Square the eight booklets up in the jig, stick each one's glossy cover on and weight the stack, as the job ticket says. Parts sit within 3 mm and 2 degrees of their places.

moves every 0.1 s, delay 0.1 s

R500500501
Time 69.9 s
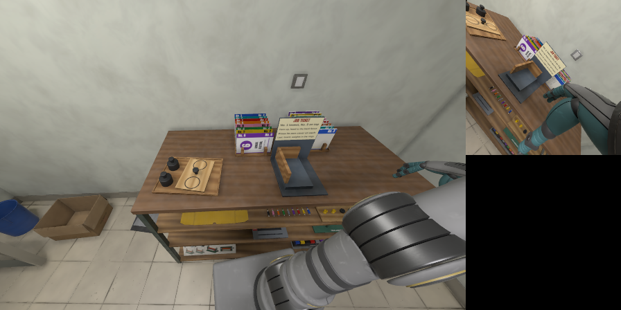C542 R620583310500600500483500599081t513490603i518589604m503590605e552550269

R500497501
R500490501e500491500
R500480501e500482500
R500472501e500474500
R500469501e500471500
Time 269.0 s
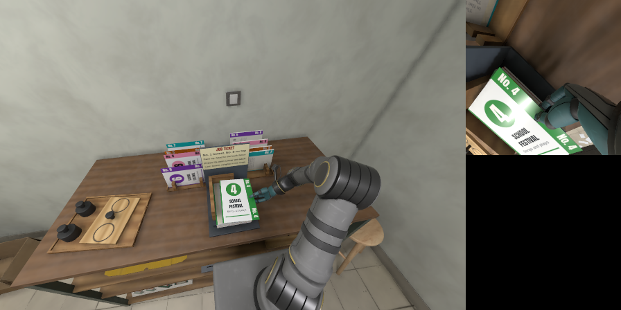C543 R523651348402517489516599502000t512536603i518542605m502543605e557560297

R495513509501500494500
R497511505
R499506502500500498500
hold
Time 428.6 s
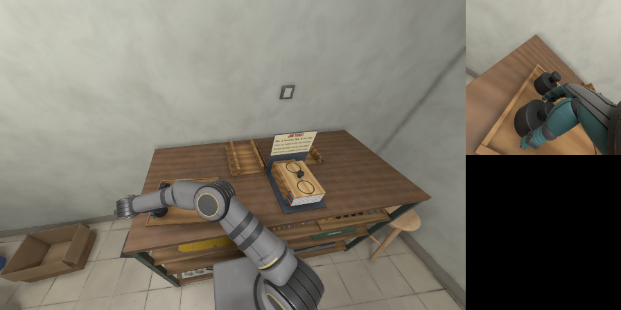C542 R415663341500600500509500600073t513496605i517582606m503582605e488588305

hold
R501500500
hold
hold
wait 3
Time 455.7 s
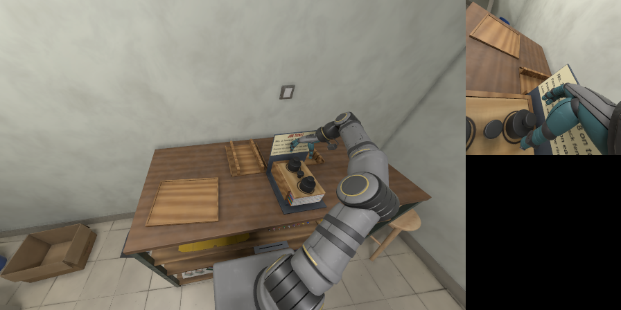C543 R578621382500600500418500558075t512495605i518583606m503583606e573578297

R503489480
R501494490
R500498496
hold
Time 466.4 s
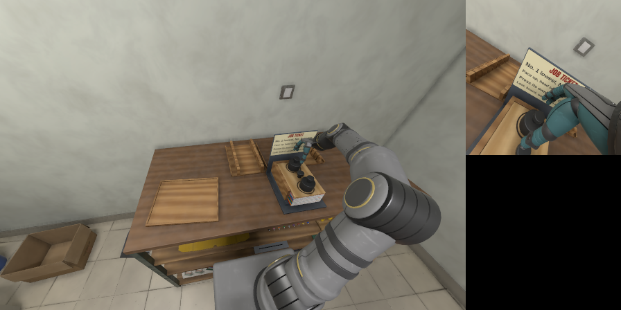C541 R578614379479598501502500600074t512496604i518583606m504582605e561554282

hold
hold
hold
R500500500
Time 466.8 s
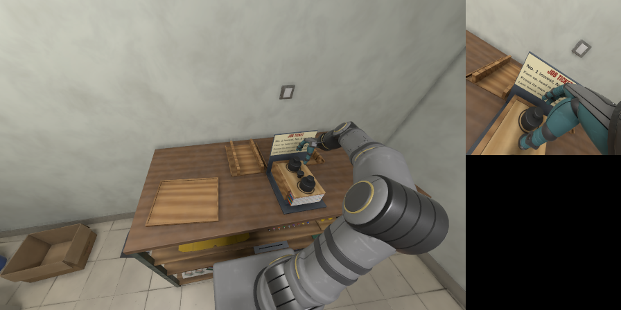C541 R578611375479598500502500600074t512496604i518583606m504582605e559552279

hold
R500500500500501500500
R502500501500504499500
R503500502499508499500
R506500503498514498500
R507501504498520497500
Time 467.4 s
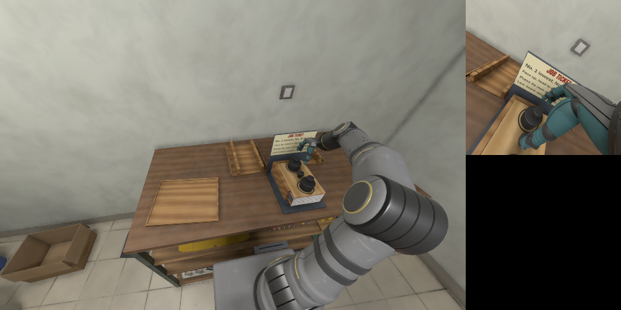C541 R579611375480598501505500600074t512496604i518583606m504582605e558552279

R509501504497526497500
R510501504497530496500
R511500502496532496500
R510500501496534496500
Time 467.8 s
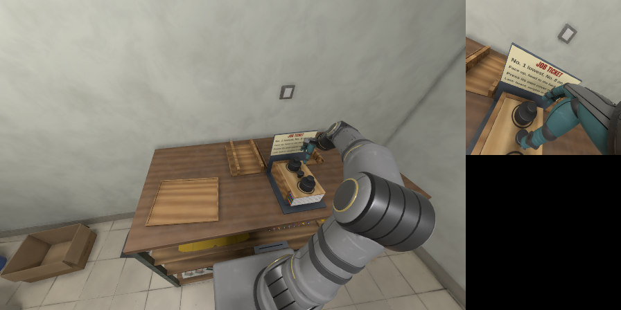C541 R582611376483598503530503595074t512496604i518583606m504582605e553550280

R509499498497534496500
R507498496497535496500
R506498492497535496500
R504498489497535496500
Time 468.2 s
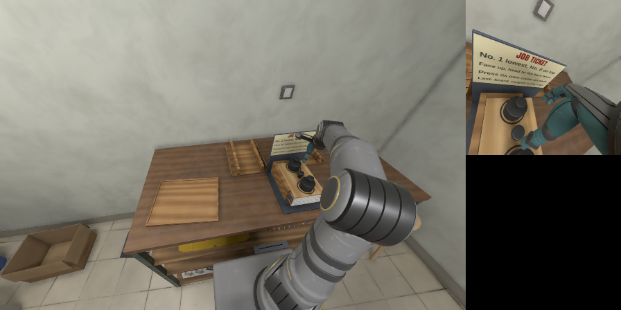C541 R585612376488599504562505578074t512496604i518583606m504582605e548549281

R503499485497535495500
R502501482497535495500
R500503479497533495500
R500506478497530495500
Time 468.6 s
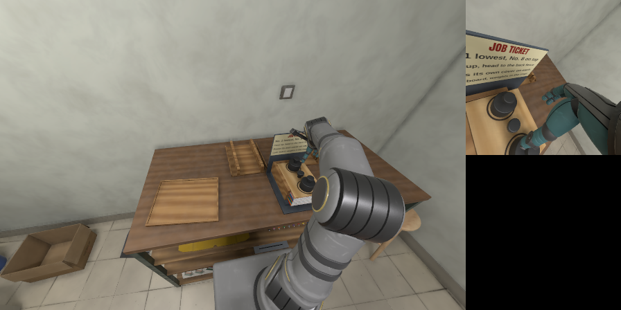C541 R586611372493600504587504549074t512496604i518583606m504582605e544549281

R499511481497524496500
R499517484497518497500
R499527489497512498500
R499535493498508498500
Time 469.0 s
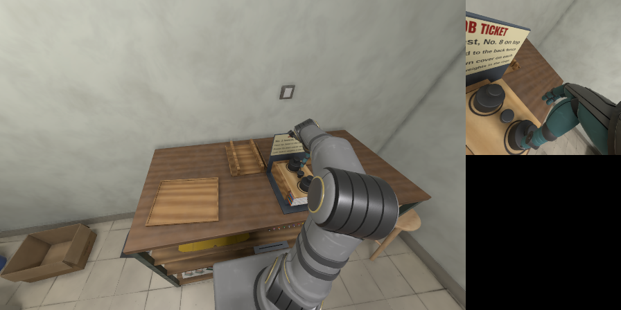C541 R586614365499600502597501522074t512496604i518583606m504582605e543549282

R499542496
R499545498
R500545499e512506515
R500542500
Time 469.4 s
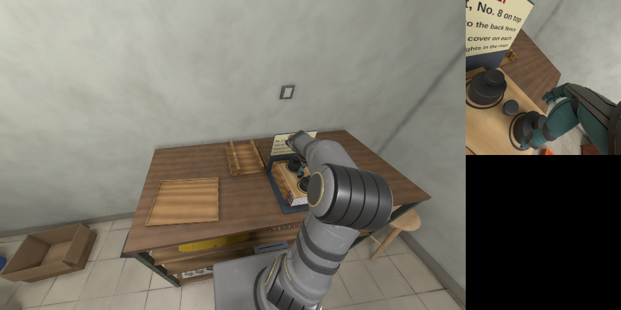C541 R585626363500600500599500516074t512496604i518583606m504582605e545550285

R498534500
R496524499
R495514498
R495506497
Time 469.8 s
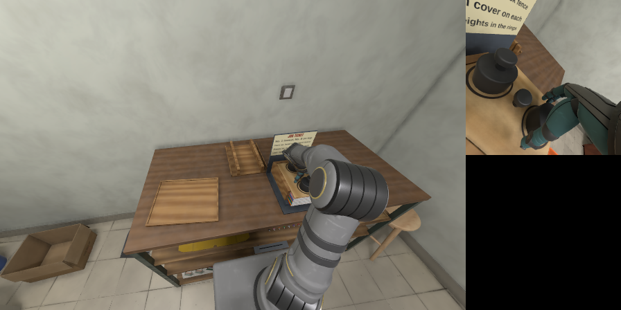C541 R585638363500600500599500516074t512496604i518583606m504582605e548552289

R496502498
Rm500500501
hold
R500500500
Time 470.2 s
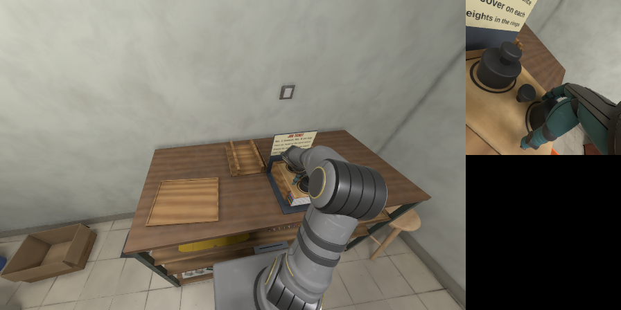C541 R583640362500600500599500516074t512496604i518583606m504583605e548552289

R503499501
R506496503
R506488503
R504478502
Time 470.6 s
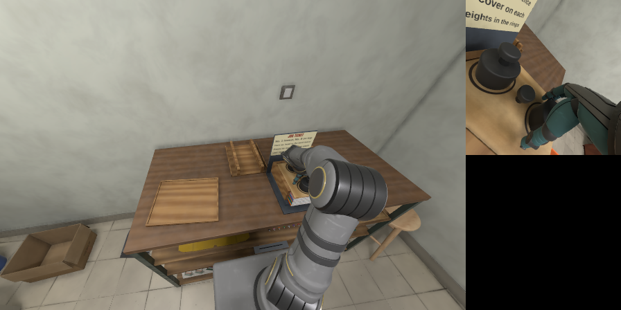C541 R584639363500600500599500516074t512496604i518583606m504583606e548552289

R501466501
R500458501
R500460501
R500467500
